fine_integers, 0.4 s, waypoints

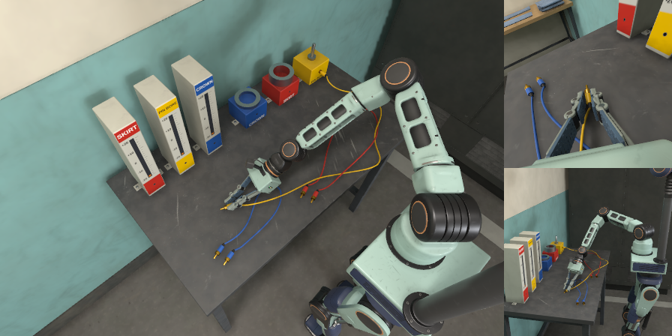R 505 229 25, 23 73 -64, 95 -30 0, 13. Base. Camera 83 503 1054, 40 -34 -85, -66 -75 -1
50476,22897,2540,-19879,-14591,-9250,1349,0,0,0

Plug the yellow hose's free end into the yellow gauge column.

51888,23551,7462,-21600,-12786,-10069,0,12,1,3
